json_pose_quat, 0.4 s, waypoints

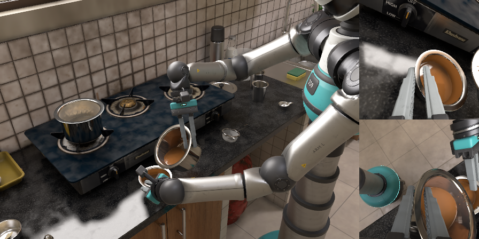R 414 -11 167, -17 46 -87, 99 11 -13, 16. L 555 48 42, 43 -68 -59, -50 -72 48, 13. Camera 405 828 804, 4 -84 -54, -100 -4 -2
{"right": {"position": [0.414, -0.011, 0.167], "rotation": [0.226, -0.658, -0.709, -0.118], "gripper": 0.016}, "left": {"position": [0.555, 0.048, 0.042], "rotation": [0.332, 0.875, -0.166, 0.310], "gripper": 0.013}}

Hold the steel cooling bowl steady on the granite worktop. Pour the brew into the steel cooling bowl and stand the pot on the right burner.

{"right": {"position": [0.413, -0.012, 0.170], "rotation": [0.224, -0.656, -0.710, -0.123], "gripper": 0.000}, "left": {"rotation": [0.333, 0.875, -0.165, 0.311], "gripper": 0.008}}
